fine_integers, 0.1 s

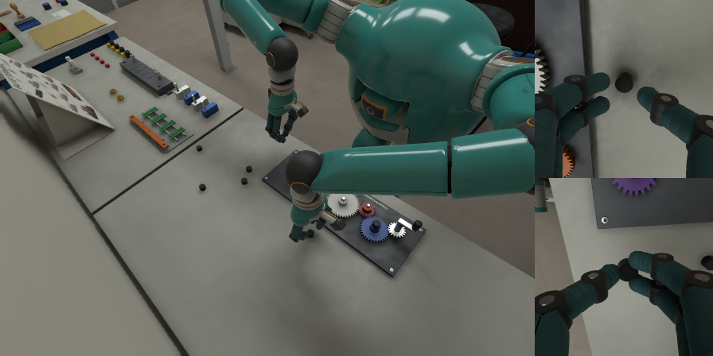R 387 -138 77, 6 0 -100, 99 12 6, 6, tips 0 -11 145, 12 12 147, -12 12 146. L 525 117 38, -8 -1 -100, 99 11 -8, 23, tips 0 20 145, 12 -20 147, -12 -20 146. Base. Camera 747 326 639, -32 -52 -79, -77 62 -10
38744,-13812,7681,20576,23096,671,605,0,-1127,14506,1152,1218,14670,-1151,1159,14626,52522,11662,3781,-20608,-22962,894,2294,0,2026,14489,1152,-1971,14654,-1151,-1984,14620,0,0,0

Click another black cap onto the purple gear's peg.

39098,-8928,7632,20581,23124,797,0,0,561,13632,1152,-313,14029,-1152,-123,14049,52541,11714,3791,-20618,-22982,890,2304,0,1996,14487,1152,-2042,14629,-1151,-1993,14632,9,19,1
